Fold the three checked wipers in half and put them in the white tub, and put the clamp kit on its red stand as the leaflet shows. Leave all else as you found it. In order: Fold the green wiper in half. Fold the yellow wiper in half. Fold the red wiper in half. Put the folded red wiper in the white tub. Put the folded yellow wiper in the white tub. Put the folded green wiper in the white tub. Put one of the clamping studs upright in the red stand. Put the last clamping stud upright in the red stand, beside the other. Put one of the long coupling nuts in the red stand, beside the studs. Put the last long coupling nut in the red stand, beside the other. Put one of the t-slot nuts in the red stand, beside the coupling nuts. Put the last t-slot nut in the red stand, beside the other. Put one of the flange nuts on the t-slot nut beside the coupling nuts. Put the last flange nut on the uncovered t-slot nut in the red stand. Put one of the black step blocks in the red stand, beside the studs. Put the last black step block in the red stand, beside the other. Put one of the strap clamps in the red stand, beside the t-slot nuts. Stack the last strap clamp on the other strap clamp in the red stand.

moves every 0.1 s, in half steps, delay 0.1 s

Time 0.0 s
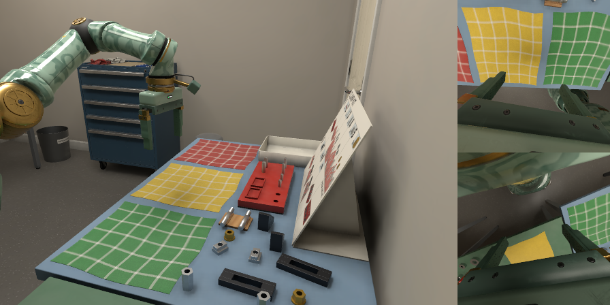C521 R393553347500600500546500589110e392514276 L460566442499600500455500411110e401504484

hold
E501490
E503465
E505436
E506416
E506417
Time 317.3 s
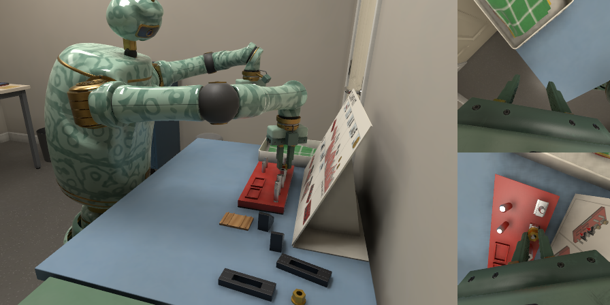C521 R544596474500600500597500524019e494535421 L522575556500600500409500458055e479532614

hold
hold
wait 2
R497484499
R497468499
R497460495
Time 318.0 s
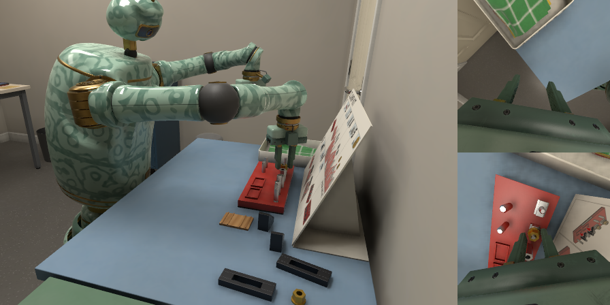C521 R544595475500600500597500524029e494535421 L522575556500600500409500458055e479532614

R494458490
R489456476
R484456461
R480466445
R475476431
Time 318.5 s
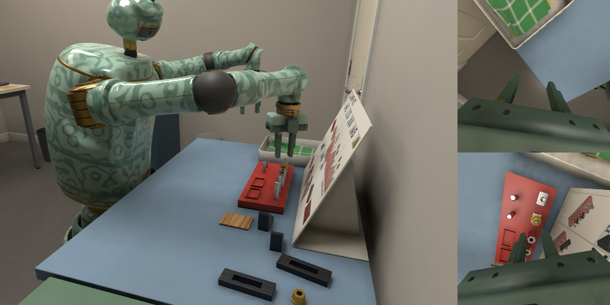C521 R542584470500600500597500524029e492528416 L522575556500600500409500458055e479532614

R473486421
R473492416
R475494415
R474494414
R475494415
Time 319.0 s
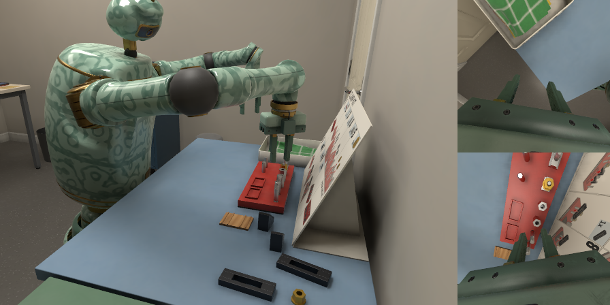C521 R536580449500600500597499524029e483526398 L522575556500600500409500458055e479532614

R477496414
R479500415500498500500
R481502414
R483502413498496501500
R484504412498496501500
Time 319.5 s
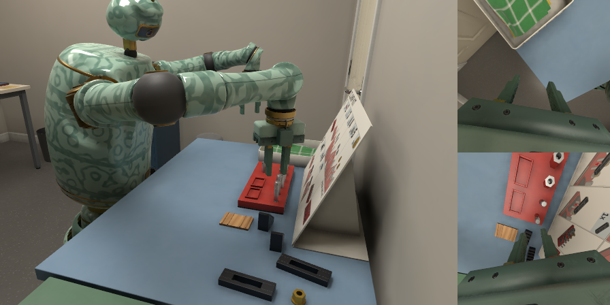C521 R530580426501600501597499525029e470526383 L522575556500600500409500458055e479532614

R484504412500496500500
R484504412500496500500
R484504412
R485506414498498501500
R490506414498496501500
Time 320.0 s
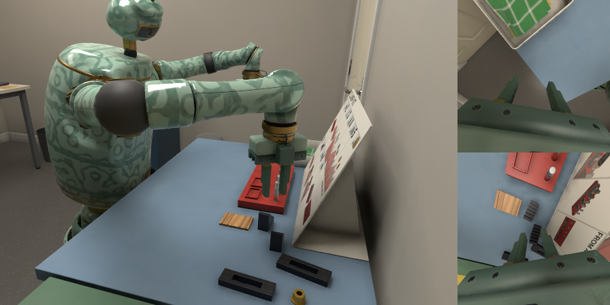C521 R526581402500600501596499528029e458528374 L522575556500600500409500458055e479532614

R494510416
R501514417499498498500
R508520417
R515522418
R519524420
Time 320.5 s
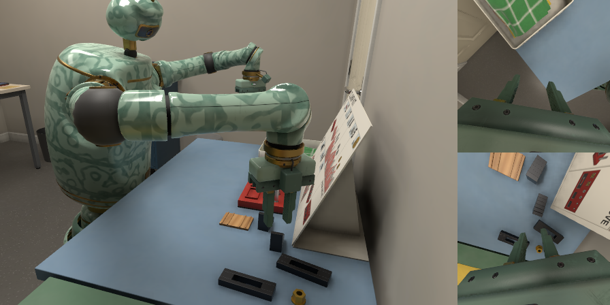C521 R526585379500600501595499531029e453531370 L522575556500600500409500458055e479532614

R520528426
R520532431
R520534442497500499500
R516536456
R511534471
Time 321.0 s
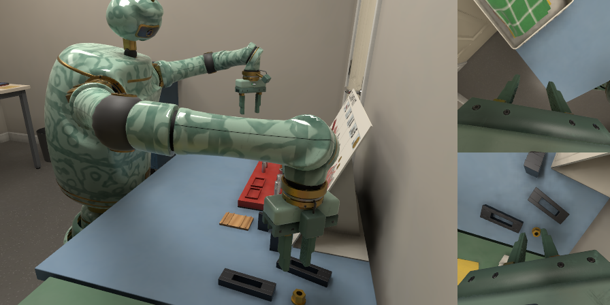C521 R531593360500600501595500531029e459534373 L522575556500600500409500458055e479532614

R507530484
R503522494
R502514499
R500506500
hold
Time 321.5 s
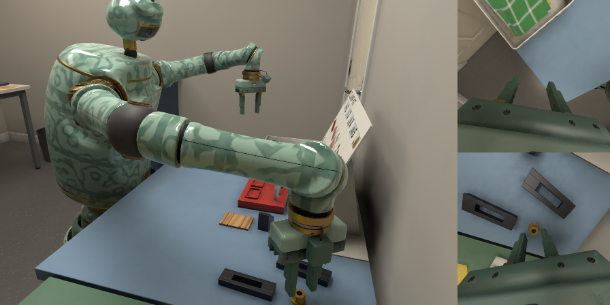C521 R533600356500600500595500531029e463538375 L522575556500600500409500458055e479532614

hold
hold
R498504501500502500500
R499510503
R498512504
R498510504
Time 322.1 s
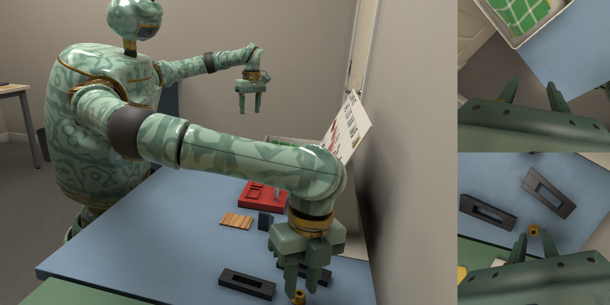C521 R533602356500600500595500530029e463538375 L522575556500600500409500458055e479532614

R499508503
R501508502
R500508500
R498506501
hold
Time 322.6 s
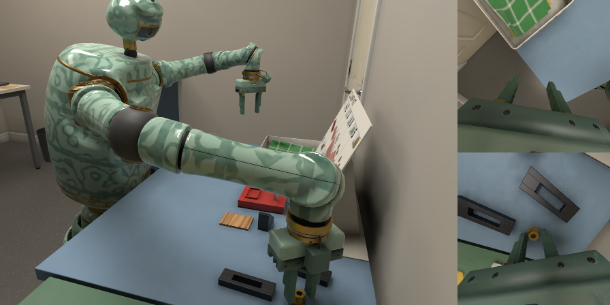C521 R533605356500600500595500530029e463540375 L522575556500600500409500458055e479532614

hold
hold
R499500498500502500471
hold
hold
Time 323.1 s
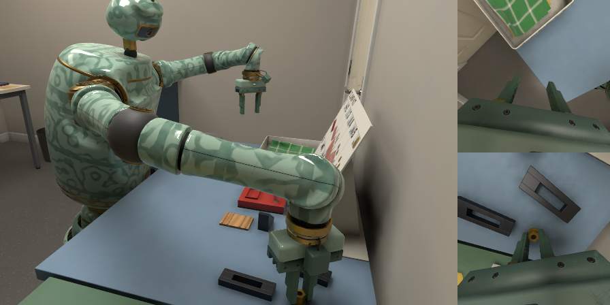C521 R533605356500600500596500529019e463540375 L522575556500600500409500458055e479532614

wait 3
R498482501
R497466502
R493458508
R491458512
R486460524
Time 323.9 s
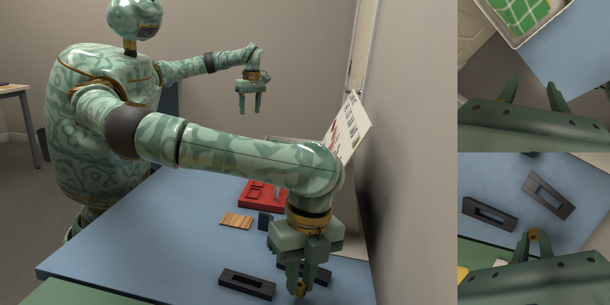C521 R532600357500600500596500529019e461537374 L522575556500600500409500458055e479532614

R481462536
R476462543
R475462549
R476466555
R480470558
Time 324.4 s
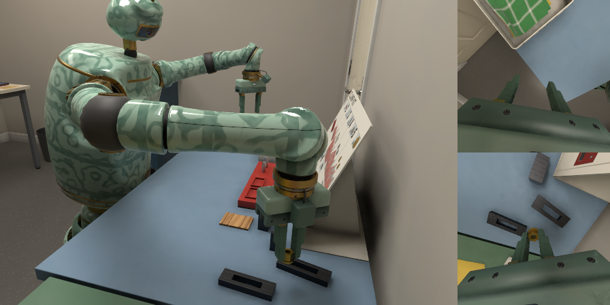C521 R527589366501600499596500529019e454533370 L522575556500600500409500458055e479532614

R486474561
R492478567503502501500
R494482570503504501500
R498484573501504502500
R500486573500504500500
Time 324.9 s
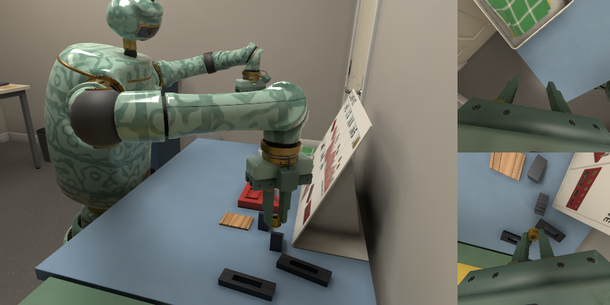C521 R524583383501600500596500527019e452531370 L522575556500600500409500458055e479532614

R500486573500504500500
R499486572e521488513
R502488572503502501500e526484517
R508490574
R511492572500502500500
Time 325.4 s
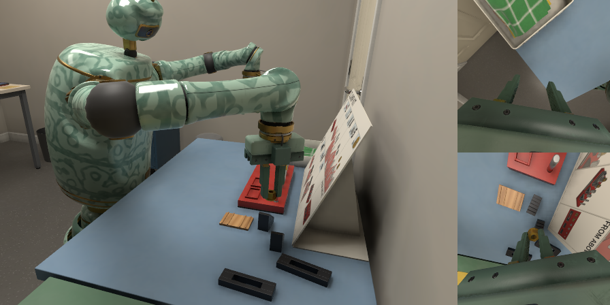C521 R524580402500600500597500524019e457528373 L522575556500600500409500458055e479531614

R513496571
R516496572
R517496573
R516496572
R516496572
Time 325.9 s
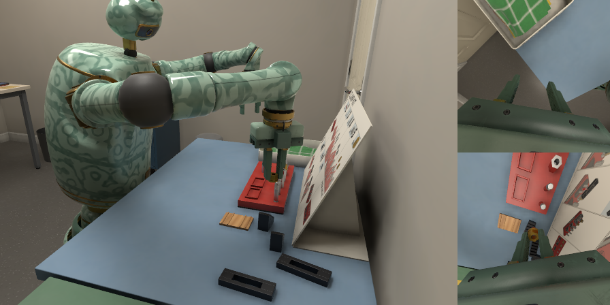C521 R528579422500600499597500524019e468526381 L522575556500600500409500458055e479531614

R516496572
R517496573
R519498574
R520500576
R521500578
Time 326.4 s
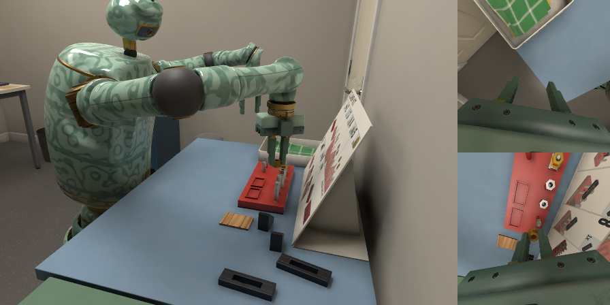C521 R533578442500600500597500524019e479525393 L522575556500600500409500458055e479531614

R525500580
R526502582
R527504584
R526504582
R527504579
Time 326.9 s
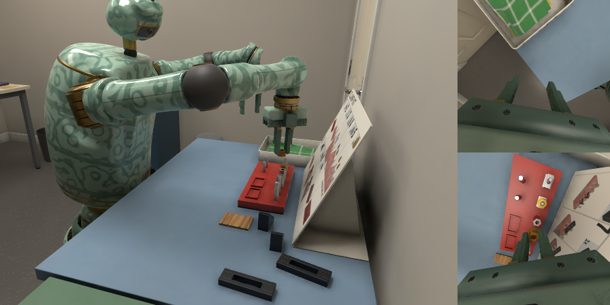C521 R540579464499600500597501524019e490525411 L522575556500600500409500458055e479531614

R526508577
R523514569
R521520557
R516524539
R508524523
